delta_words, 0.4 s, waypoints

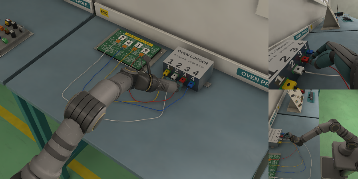R 118 922 843, 51 58 64, 79 0 -62, 0, tips 12 37 102, 14 43 103, 5 37 54. Base. Camera 965, -4 75 66, 100 5 0

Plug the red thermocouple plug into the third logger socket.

R away 1 ccw 1 open 3t501489502i499510502m500499505 B500500500
